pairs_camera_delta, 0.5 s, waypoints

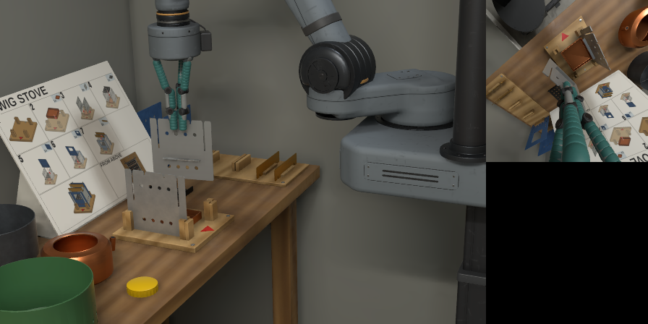R -127 -77 1621, 3 95 32, -31 31 -90, 6. Base. Camera 638, -3 -95 -32

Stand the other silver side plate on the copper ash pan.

position x=-2 y=+20 z=-18 rotation rx=+0.1 ry=+6.7 rz=+2.4 grip=-6
